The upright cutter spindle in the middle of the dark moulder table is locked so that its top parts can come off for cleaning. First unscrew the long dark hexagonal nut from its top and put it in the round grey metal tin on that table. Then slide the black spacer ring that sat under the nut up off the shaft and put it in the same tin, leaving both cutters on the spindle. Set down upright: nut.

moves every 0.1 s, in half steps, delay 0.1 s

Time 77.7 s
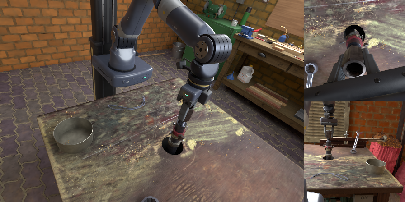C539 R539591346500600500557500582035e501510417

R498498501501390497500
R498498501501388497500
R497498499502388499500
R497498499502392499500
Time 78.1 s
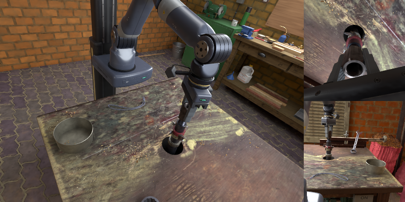C539 R539590346499600500477500597035e501510417

R497498499502390499500
R497498499502388499500
R497498499500388500500
R497498499500390500500
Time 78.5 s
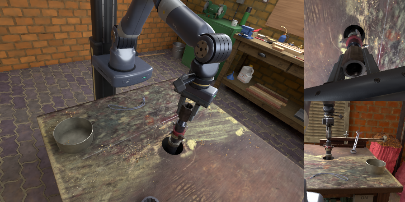C539 R539590346499600500408499540035e501510417

R497498499500400500500
R497498499500414500500
R497498499500448500500
hold
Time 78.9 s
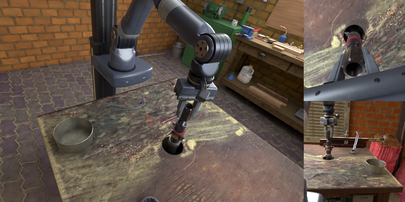C539 R539590346499600500403499477035e500510417

R497498499500498500500
hold
R497498499500500500515
hold
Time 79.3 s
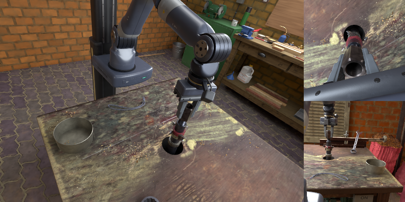C539 R539590346499600500405499469035e500510417

hold
hold
R499498503500508500500
R499498503500538500500
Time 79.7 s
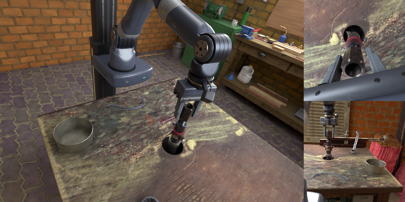C539 R539590346499600500405499470050e500510417

R498498501500572500500
R498498501500594500500
R498500501500604500500
R498500501500610500500
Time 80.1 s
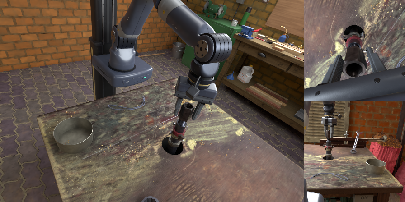C539 R539590346499600500403499525050e501510417

R498498501502610499500
R499498503502612499500
R499498503500612500500
R498500501500610500500
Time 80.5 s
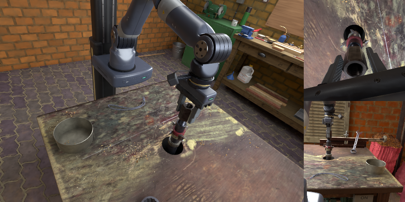C539 R539590346500600501453499589050e500511417

R497498502500610500500
R497498502500612500500
R498498501500610500500
R500498500500610500500
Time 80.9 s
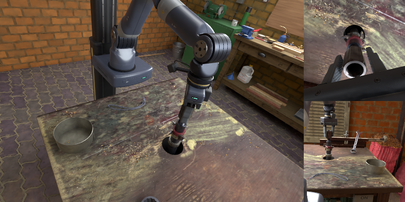C539 R539590346500600500534500594050e500510417

R500498500502610499500
R498498501502610499500
R497498502500610500500
R498498501500612500500
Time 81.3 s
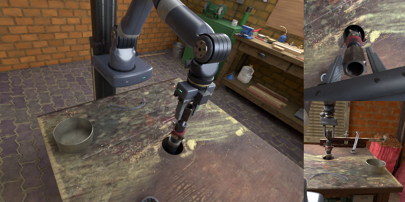C539 R539590346501600501592499538050e500510417

R498498501500610500500
R498500501500610500500
R499498503500610500500
R499498503500612500500
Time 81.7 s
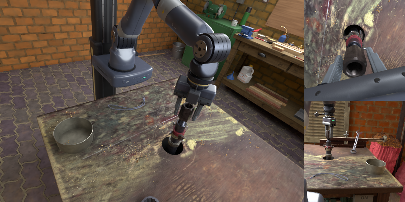C539 R539590346500600500591500458050e500510417

R498498501500610500500
R498498501500610500500
R498498501500612500500
R498498501500602500500
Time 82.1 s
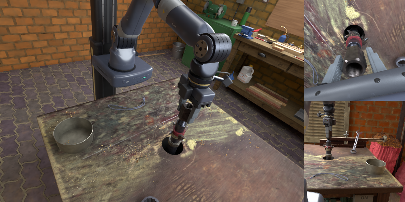C539 R539590346500600499530500405050e500510418

R498498501500588500500
R498498501499554498500
hold
R497498502500502500500
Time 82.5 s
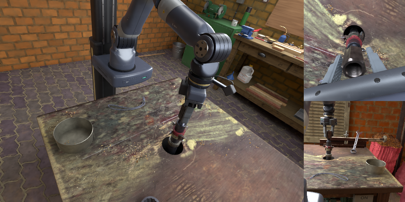C539 R539590346500600499479499402050e500510418

R498500501500500500460
R498500501500500500460
R498498501500498500460
R498498501500498500460
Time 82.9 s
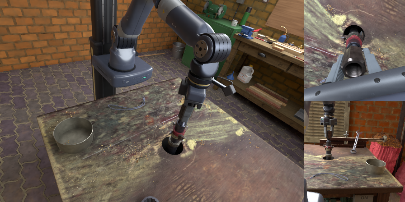C539 R539590346500600500478499402036e500510418

hold
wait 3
R497496499500464500500
R497496499500426500500
R498496501500406500500
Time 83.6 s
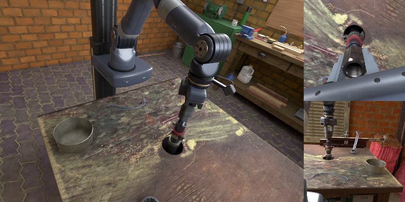C539 R539590346500600500490500401035e500510417

R498496501499394498500
R498496501499390498500
R498496501499390498500
R498494501499388498500
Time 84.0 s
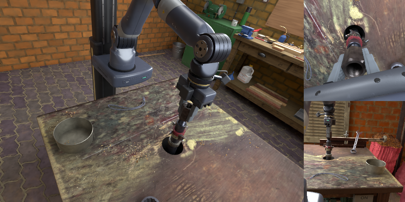C539 R539590346500600500561500421035e500510417

R498494501499388498500
R498494501499390498500
R498494501499390498500
R498494501499388498500
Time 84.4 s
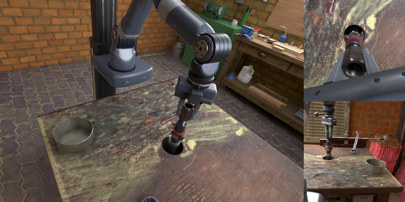C539 R539590346500600500600500491035e500510417

R498494501499388498500
R498492501499390498500
R498492501501390497500
R498492501501390497500
